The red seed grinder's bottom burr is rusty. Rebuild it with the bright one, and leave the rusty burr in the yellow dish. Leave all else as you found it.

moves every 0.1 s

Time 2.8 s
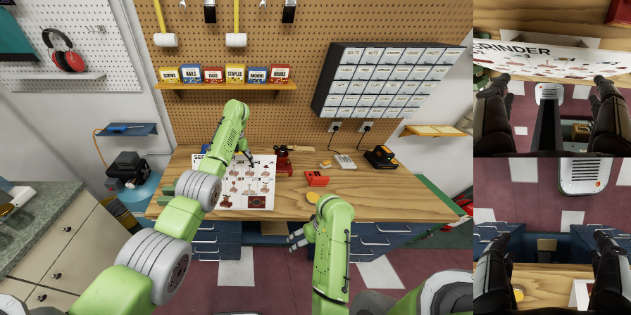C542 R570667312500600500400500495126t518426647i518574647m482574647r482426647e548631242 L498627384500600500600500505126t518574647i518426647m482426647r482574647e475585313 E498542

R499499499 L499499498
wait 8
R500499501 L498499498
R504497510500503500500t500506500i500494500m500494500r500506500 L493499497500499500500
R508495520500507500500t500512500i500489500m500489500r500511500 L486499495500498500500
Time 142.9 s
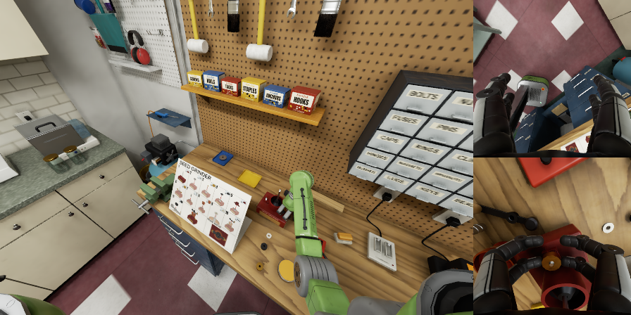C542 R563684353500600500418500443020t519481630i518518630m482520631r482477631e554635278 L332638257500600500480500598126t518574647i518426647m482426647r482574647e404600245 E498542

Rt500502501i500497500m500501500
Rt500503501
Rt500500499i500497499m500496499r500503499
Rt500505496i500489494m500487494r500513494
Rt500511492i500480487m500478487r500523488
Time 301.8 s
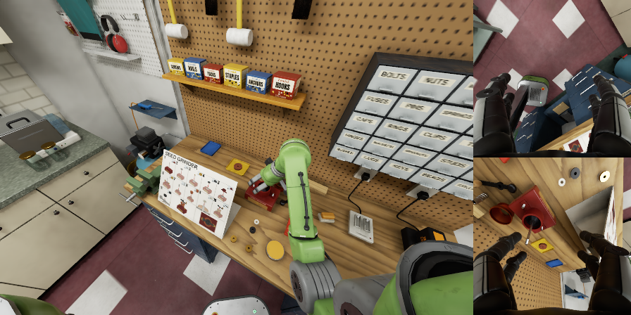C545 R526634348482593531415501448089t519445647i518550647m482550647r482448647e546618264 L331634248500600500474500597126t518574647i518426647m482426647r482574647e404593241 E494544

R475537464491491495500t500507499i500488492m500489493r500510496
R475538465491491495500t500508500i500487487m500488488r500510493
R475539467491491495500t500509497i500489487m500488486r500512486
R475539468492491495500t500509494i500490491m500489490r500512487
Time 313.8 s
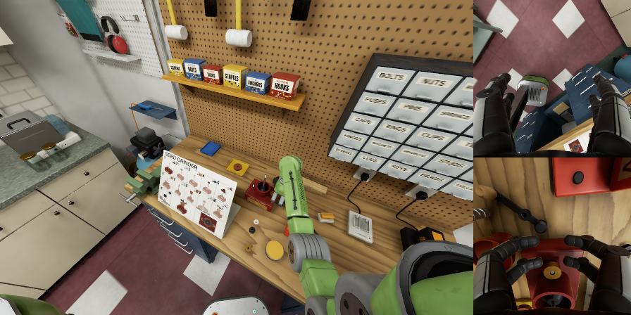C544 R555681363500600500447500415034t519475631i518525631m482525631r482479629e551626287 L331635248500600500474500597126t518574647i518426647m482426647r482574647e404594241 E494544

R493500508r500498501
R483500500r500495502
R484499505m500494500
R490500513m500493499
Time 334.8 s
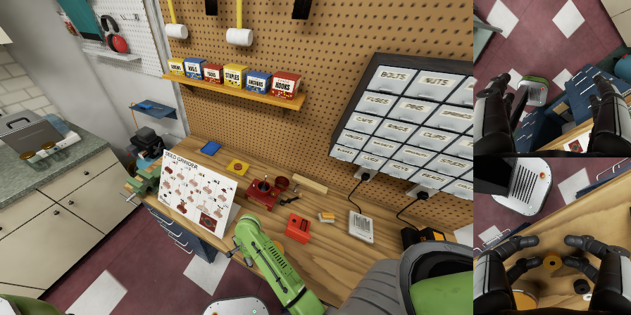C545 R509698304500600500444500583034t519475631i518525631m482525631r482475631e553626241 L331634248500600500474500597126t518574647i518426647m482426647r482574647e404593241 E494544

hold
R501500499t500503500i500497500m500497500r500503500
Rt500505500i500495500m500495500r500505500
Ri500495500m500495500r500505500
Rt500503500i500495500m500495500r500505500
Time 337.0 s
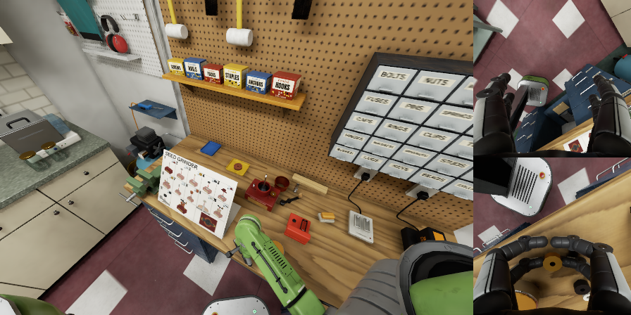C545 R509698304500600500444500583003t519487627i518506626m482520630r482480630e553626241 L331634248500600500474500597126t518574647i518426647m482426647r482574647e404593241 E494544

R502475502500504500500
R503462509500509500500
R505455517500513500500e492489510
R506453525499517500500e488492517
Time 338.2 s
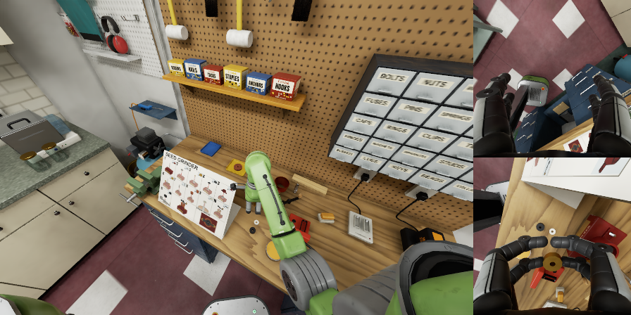C545 R516654340499600500506500600003t519487627i518506626m482520630r482480630e541614270 L331635248500600500474500597126t518574647i518426647m482426647r482574647e405594241 E494544

R508478549501517500500
R508485551501516500500
R507493552501515500500
R505504550502514500500
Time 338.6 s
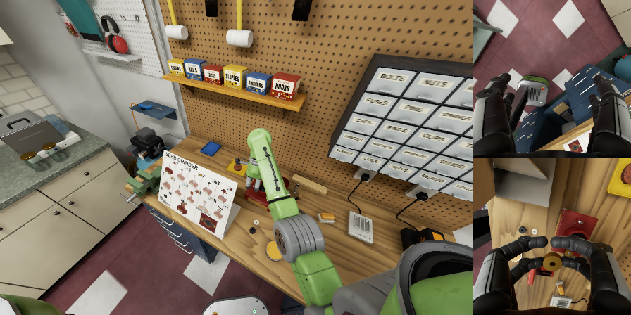C545 R519647361500600499529501596003t519487627i518506626m482520630r482480630e538604289 L331635248500600500474500597126t518574647i518426647m482426647r482574647e405594240 E494544

R503516546502512500500
R501530538502511500500
R500539531502510500500
R499547521502508500500
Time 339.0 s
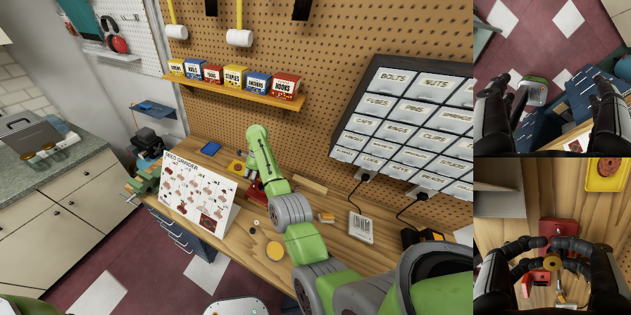C545 R519658378500600498545502589003t519487627i518506626m482520630r482480630e536604304 L331635248500600500474500597126t518574647i518426647m482426647r482574647e405594240 E494544

R499549513503507500500
R499541505503505500500
R499528501
R500516499
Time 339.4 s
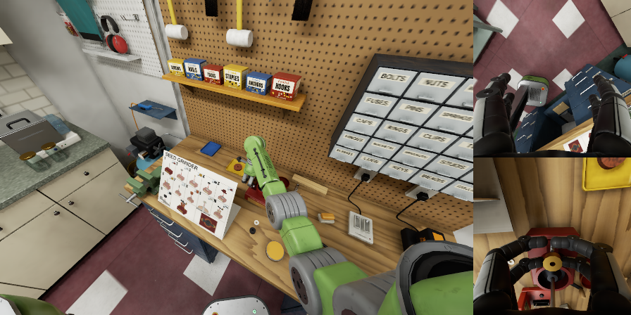C545 R519674382500600500552500585003t519487627i518506626m482520630r482480630e536609306 L331635247500600500474500597126t518574647i518426647m482426647r482574647e405594240 E494544

R501508498501500500500
hold
hold
hold
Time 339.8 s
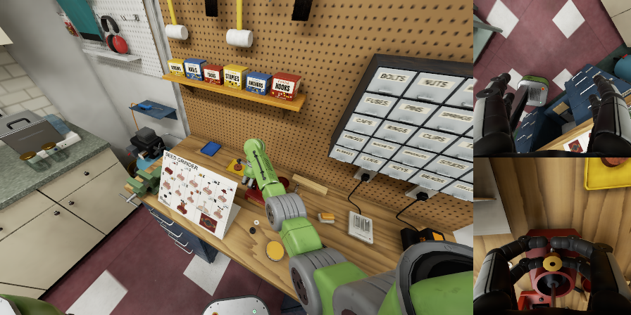C545 R519676382500600500552500585003t519487627i518506626m482520630r482480630e536610306 L331635248500600500474500597126t518574647i518426647m482426647r482574647e405594240 E494544

hold
hold
R501502499
R501505499500501500500
R501507499
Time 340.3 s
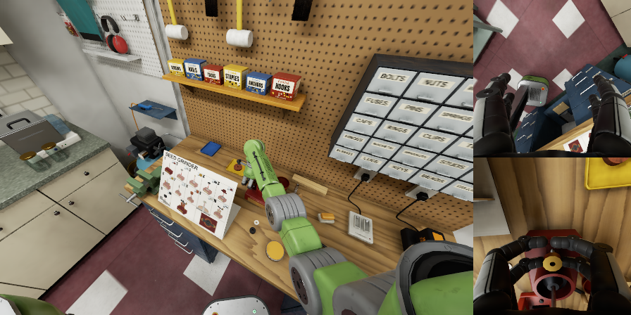C545 R519678382500600500553500585003t519487627i518506626m482520630r482480630e536610306 L331635248500600500474500597126t518574647i518426647m482426647r482574647e405594240 E494544

R501506499e500505500
hold
R501501499
hold
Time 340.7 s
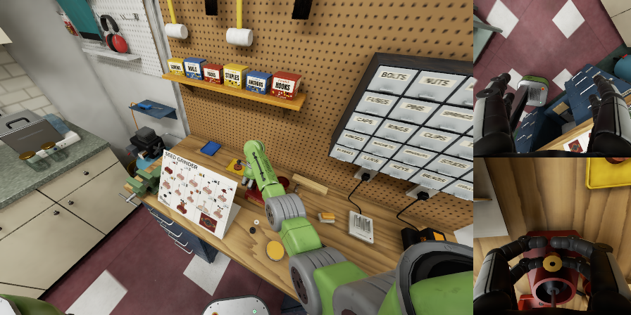C545 R519679382500600500553500585003t519487627i518506626m482520630r482480630e536611306 L331634248500600500474500597126t518574647i518426647m482426647r482574647e405593240 E494544

hold
R501503499
R501507499
R501506499
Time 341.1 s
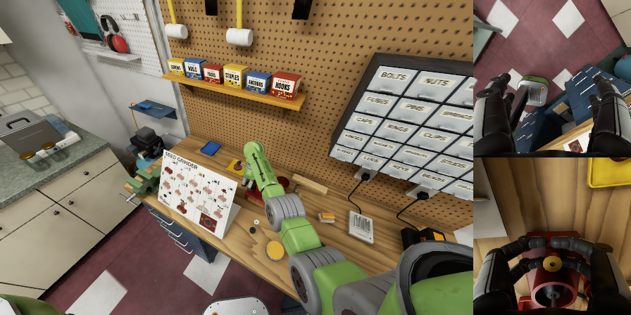C545 R519681382500600500553500585003t519487627i518506626m482520630r482480630e535611307 L331634248500600500474500597126t518574647i518426647m482426647r482574647e404593240 E494544

hold
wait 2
Rt500497501i500504502m500494498r500506498
Rt500492503i500513504m500501500r500500499
Rt500489503i500518504m500504501r500495501
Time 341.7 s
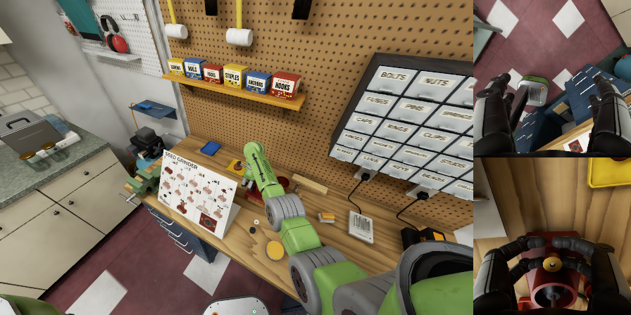C545 R519681382500600500553500585010t519484629i518510628m482521630r482480630e535611307 L331634248500600500474500597126t518574647i518426647m482426647r482574647e404593240 E494544

Ri500515503m500505501r500495501
Rm500504501r500495501
Rr500498500
Rm500501500
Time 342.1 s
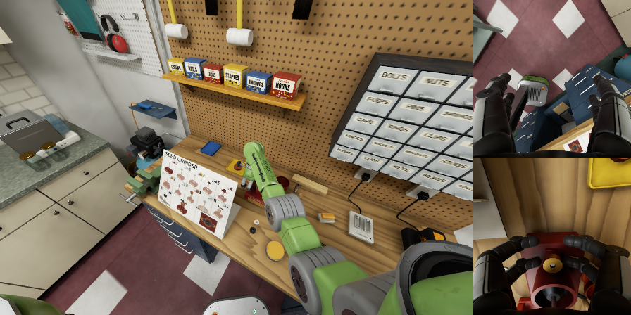C545 R519681382500600500553500585033t519475631i518525631m482526631r482475630e536611306 L331634248500600500474500597126t518574647i518426647m482426647r482574647e405593240 E494544

hold
Rm500499500
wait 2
R495499505
R489498508
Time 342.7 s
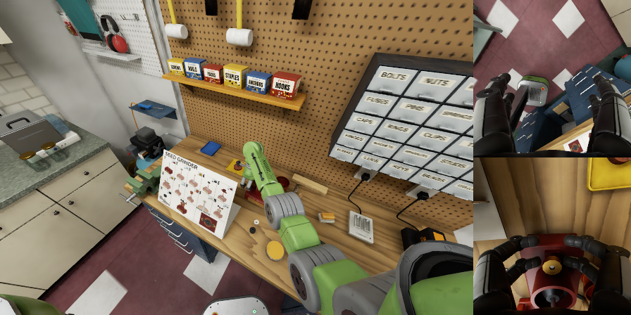C545 R517681384500600500553500585033t519475631i518525631m482525631r482475630e535611308 L331634248500600500474500597126t518574647i518426647m482426647r482574647e404593240 E494544

R485497496
R486499481
R498500483
R512499494
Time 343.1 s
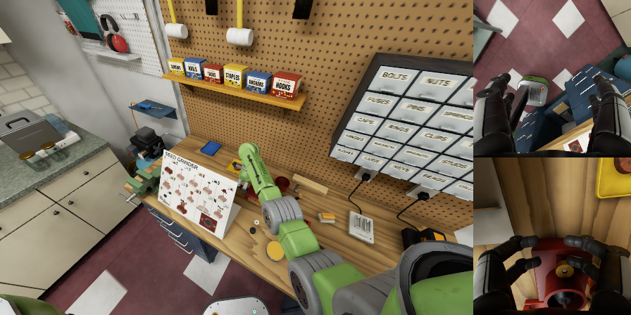C545 R513680380500600501552499585033t519475631i518525631m482530632r482475630e534612304 L331634247500600500474500597126t518574647i518426647m482426647r482574647e405593240 E494544

R518501496
R518501492m500493498
R513501483m500492497
R509500482m500490497
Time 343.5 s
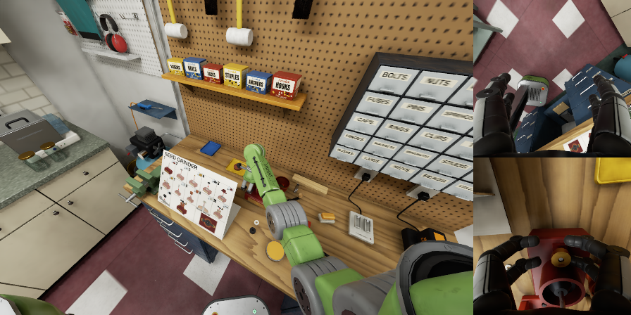C545 R519680376500600501552499585033t519475631i518525631m482532632r482475630e536614301 L331634247500600500474500597126t518574647i518426647m482426647r482574647e404593239 E494544

R516500504m500488496
R522500529m500487496
R513500526m500491497
R495500509m500500501
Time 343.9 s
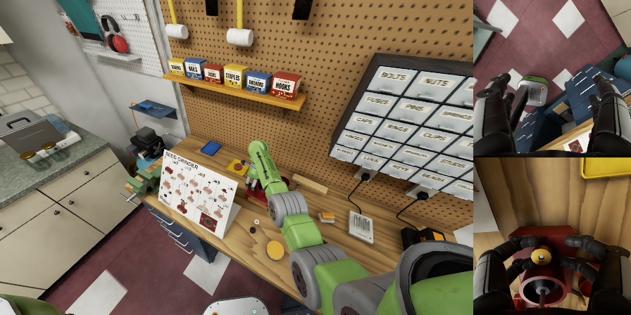C545 R524681384500600499553500585033t519475631i518525631m482519628r482469631e538610309 L331634248500600500474500597126t518574647i518426647m482426647r482574647e405593240 E494544

R487499502m500504502r500506499
R488499507501500501500m500505502r500507499
R493499516m500504501r500507499
R496499518r500509498
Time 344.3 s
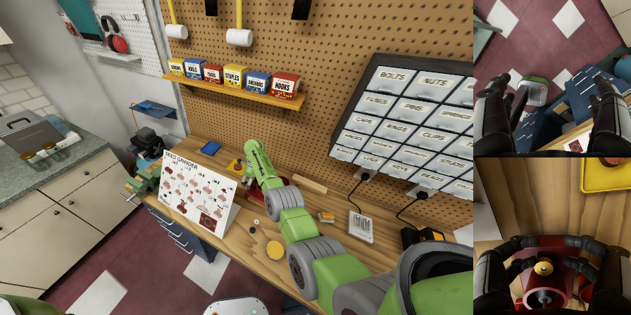C545 R519681388500600500553500585033t519475631i518525631m482524631r482468632e535607312 L331634248500600500474500597126t518574647i518426647m482426647r482574647e405594241 E494544

R489499497r500511497e495505496
R480499469r500513497e493528468
R486500465r500505499e496526467 Le500500500
R505498484r500498501
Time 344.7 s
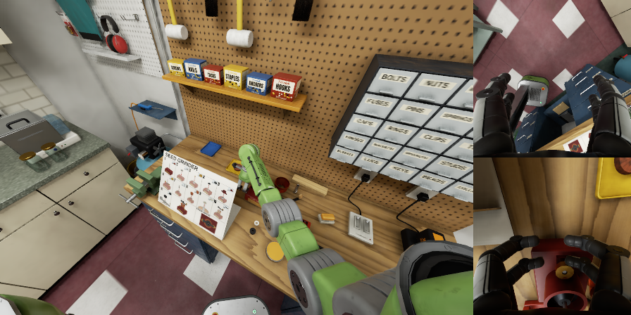C545 R513682379499600501552499585033t519475631i518525631m482529632r482479630e533615303 L331636247500600500474500597126t518574647i518426647m482426647r482574647e405595239 E494544

R517500497r500496501
R520501496m500494498
R514501488m500492497r500498500
R509500480m500491497
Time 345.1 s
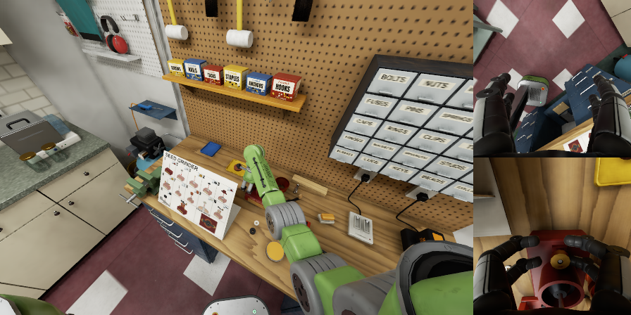C545 R519682377499600501552500585033t519475631i518525631m482532632r482476630e536616302 L331636247500600500474500597126t518574647i518426647m482426647r482574647e405595239 E494544

R513500494m500489496
R522500522m500487496
R518500529m500489496
R501499515m500497499
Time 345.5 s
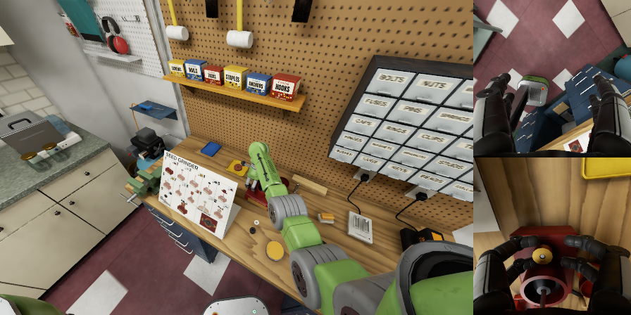C545 R524682384500600499552501585033t519475631i518525631m482520628r482470631e538613308 L331636248500600500474500597126t518574647i518426647m482426647r482574647e405595240 E494544

R490500503m500503502
R487499505m500505502r500506499
R491499513r500507499
R496499521r500508499
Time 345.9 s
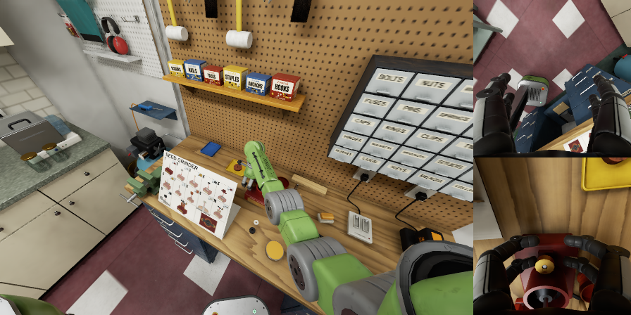C545 R519682387499600500552500585033t519475631i518525631m482524630r482468632e535611311 L331636248500600500474500597126t518574647i518426647m482426647r482574647e404595241 E494544

R492499507r500511498
R483499479r500513497
R481500462r500510497
R497498476r500500499
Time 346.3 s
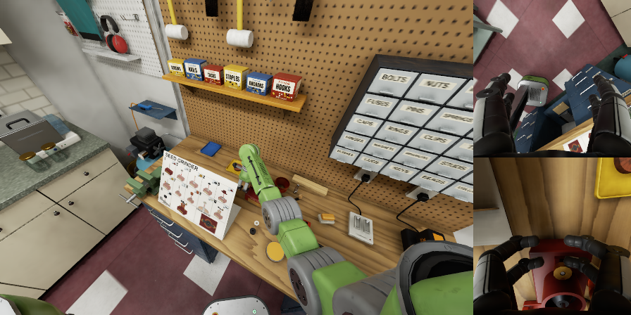C545 R513683380500600500553500585033t519475631i518525631m482525630r482479630e534613304 L331636247500600500474500597126t518574647i518426647m482426647r482574647e405595239 E494544

R513498494r500496501
R520501497
R517501492m500492498
R511500483m500491497
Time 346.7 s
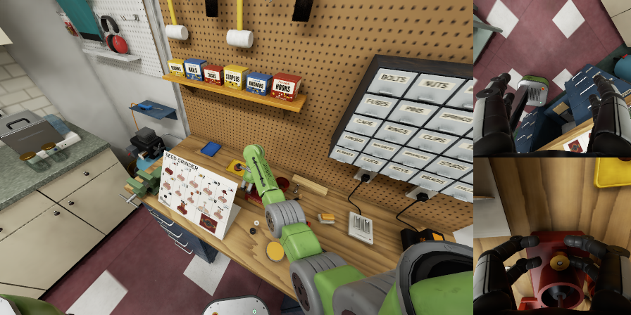C545 R518682378500600501552500585033t519475631i518525631m482531632r482476631e536615302 L331636247500600500474500597126t518574647i518426647m482426647r482574647e405595239 E494544

R510500486m500490497
R518501510m500487496
R521500530m500487496e505483533
R509499523e501487524
